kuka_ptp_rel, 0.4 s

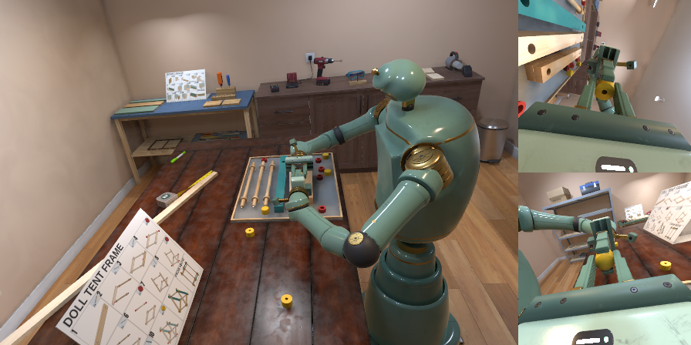R joints 51 42 -56 108 -53 43 -87, 439 -9 171, 0 100 1, 100 0 0, 31. L joints 69 46 -80 107 -23 34 -16, 441 1 170, 0 -100 0, 1 0 100, 31. Torso joints 338. Base. Camera 393 1137 825, 15 -87 -48, -99 -10 -12

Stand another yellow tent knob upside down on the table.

R: PTP_REL {A1 -0.01, A2 0.03, A3 -0.06, A4 0.09, A5 -0.03, A6 -0.12, A7 0.13}
R: GRIP(46.2)
L: PTP_REL {A1 0.02, A2 0.09, A3 0.00, A4 0.18, A5 0.02, A6 -0.11, A7 0.07}
L: GRIP(0.8)
